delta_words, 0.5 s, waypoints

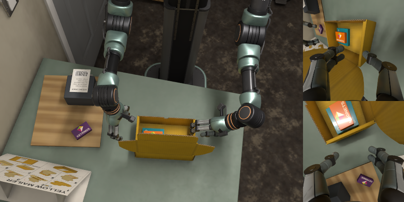R -100 1160 458, 17 98 -7, -39 0 -92, 71, tips 0 -45 145, 12 44 146, -12 44 146. L 194 1151 433, -64 77 4, 77 64 -5, 44, tips 0 31 146, 12 -30 147, -12 -30 147. Base. Camera 1278, 1 90 44, 100 -1 0

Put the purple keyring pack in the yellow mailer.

R left 153 down 20 away 19 cw 25 open 11t500494500i500505500m500506500 L right 0 open 1t500500500i500500500m500500500 B500500500
